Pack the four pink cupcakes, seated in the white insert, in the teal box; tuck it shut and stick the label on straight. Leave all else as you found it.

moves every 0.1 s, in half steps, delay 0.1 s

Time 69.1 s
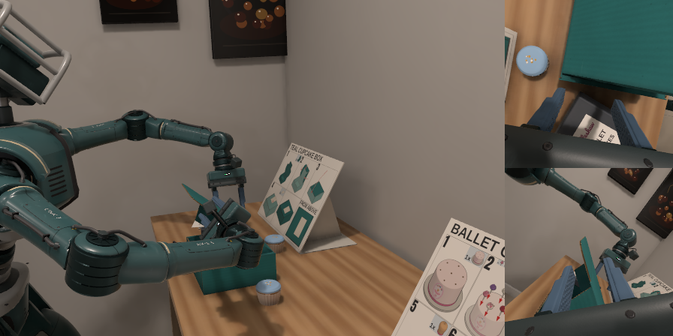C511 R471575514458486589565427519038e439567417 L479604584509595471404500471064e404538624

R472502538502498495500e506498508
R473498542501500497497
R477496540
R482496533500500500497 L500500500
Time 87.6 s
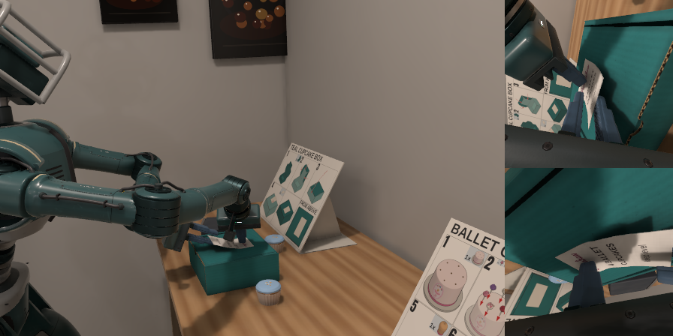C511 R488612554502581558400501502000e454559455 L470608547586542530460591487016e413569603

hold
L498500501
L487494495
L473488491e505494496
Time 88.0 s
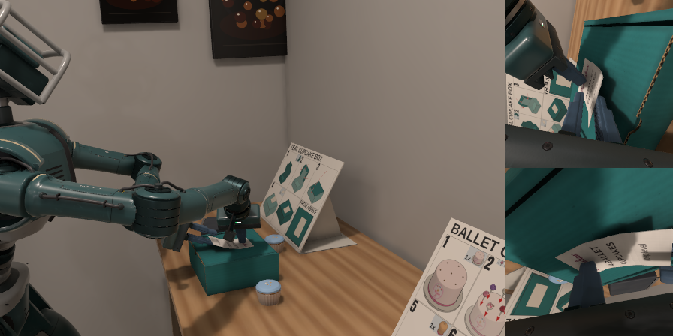C511 R488612554502581558400501502000e454559455 L469608547586542530460591487016e413569603

L468484489
L471484490
L484492494
hold
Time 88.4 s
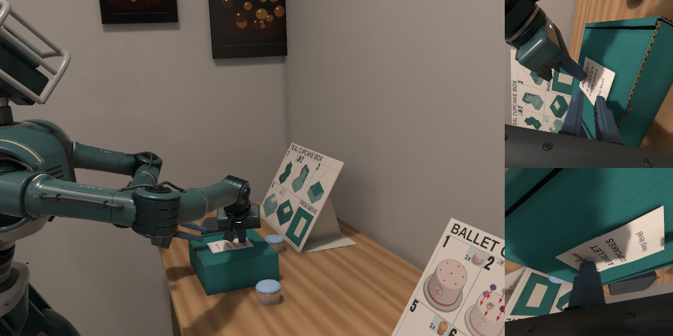C511 R488612554502581558400501502000e454559455 L462604544586542529460591487016e414569602

L501500502
hold
R499510498 L501498502498500501540
R495498498 L495486507498500501540
R486486493 L485470514500500500538
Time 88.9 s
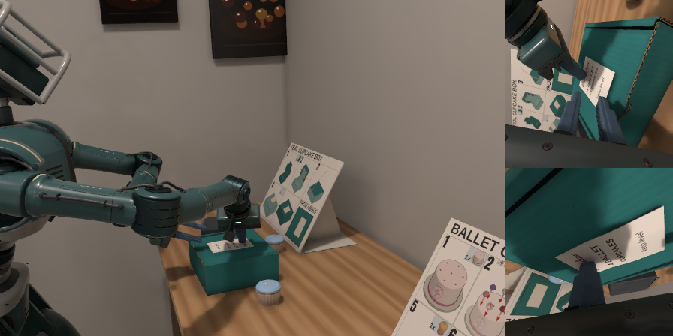C511 R488612554502581558400501502000e454559455 L462604544586543529460590486027e414569602

R468484489e500478473 L469454524
R455494484e500486471 L454450533
R463512487e497502479 L444468545
R481522493e497508490 L440490551
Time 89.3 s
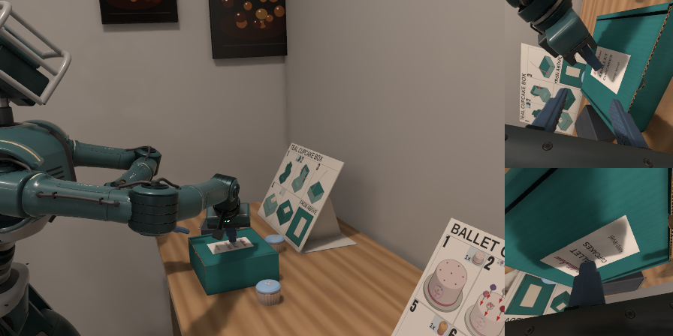C511 R480611551502582557400501502000e454556450 L454594550586542529460591486060e412565608

R492520497 L447502543e477494535
R496506500 L463504529e492480520
R490496498 L483504515e499482507
R482484495
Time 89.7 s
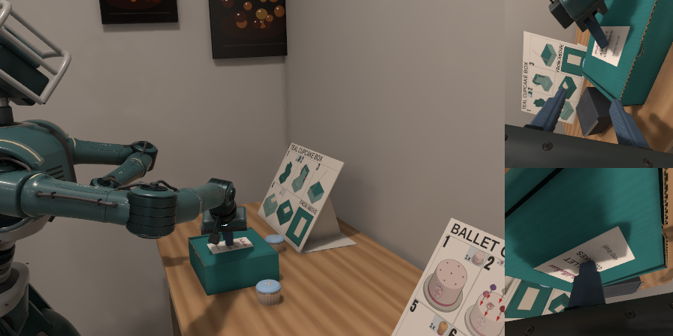C511 R479613551502582558400501502000e454557449 L444594559586542529460591486060e408562616

R468482489
R454494482
R463514487 L500500500
R480524494
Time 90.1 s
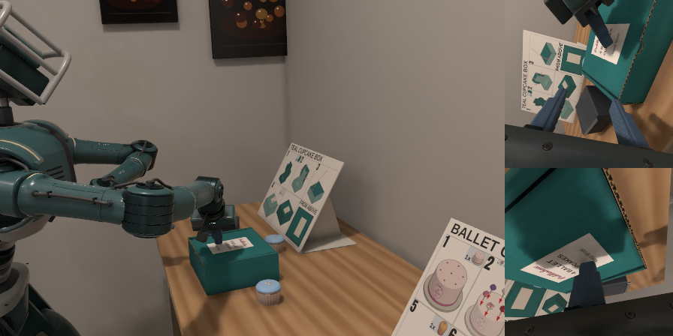C511 R471611548502582557400501502000e453555444 L444595559586542529460591486060e408561616

R492518497
R497504499
R497488499
R498468496499498503540
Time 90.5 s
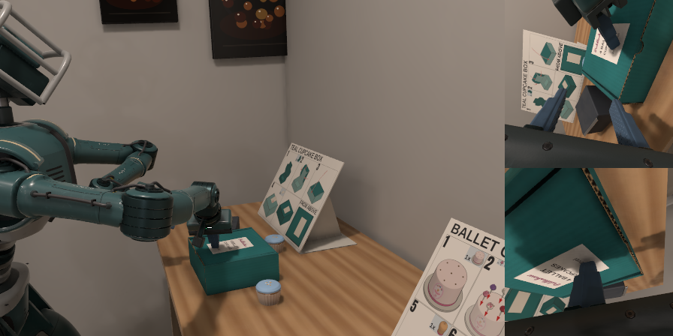C511 R469613547502582558400501502000e453556443 L444595559586542529460591486060e408561616

R501442479500500500540
R501430460500500500540
R501432442500500500540
R499442434500500500540
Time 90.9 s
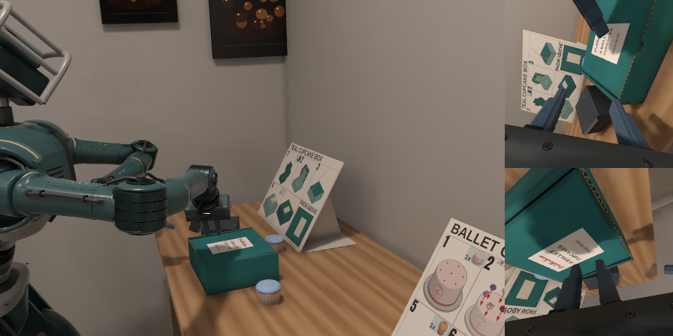C511 R469600541501582558400500502025e452551438 L444595559586542529460591486060e408561616

R499456443
R499470461
R499486480
hold
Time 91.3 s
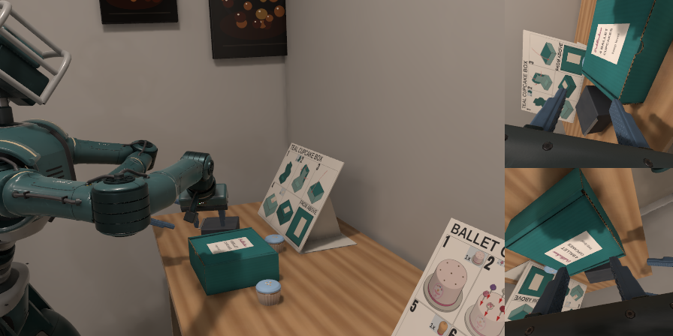C511 R469591530502582558400501502060e448547427 L444595559586542529460591486060e408561616

R500500500
hold
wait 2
Le503494496
L499500498
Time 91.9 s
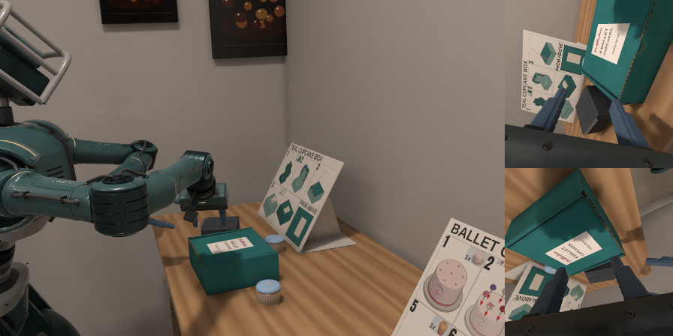C511 R469591530501582558400500502060e448547426 L444595559586542529460591486060e408561616

Le505492496
L500500500
hold
hold
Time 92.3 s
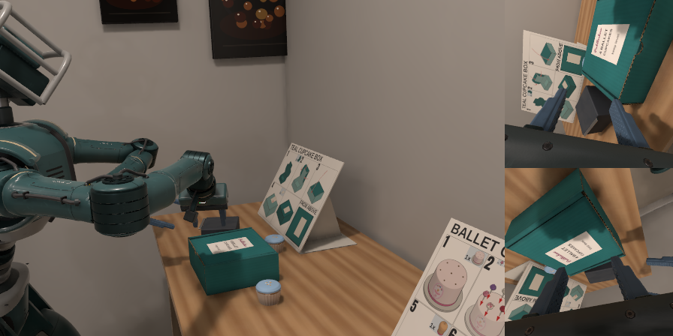C511 R469591530501582558400500502060e448547426 L444594559586542529460591486060e409560616

hold
hold
hold
hold
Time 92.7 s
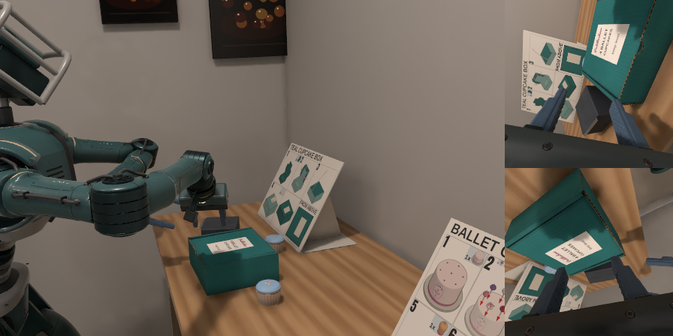C511 R469591530501582558400500502060e448547426 L444594559586542529460591486060e409560616

hold
hold
hold
hold
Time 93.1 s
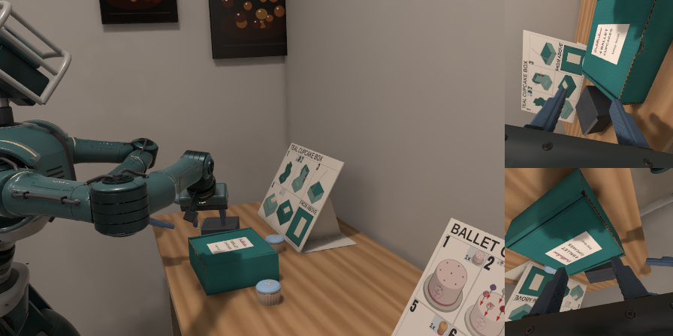C511 R469591530501582558400500502060e448547426 L444594559586542529460591486060e409560616

done
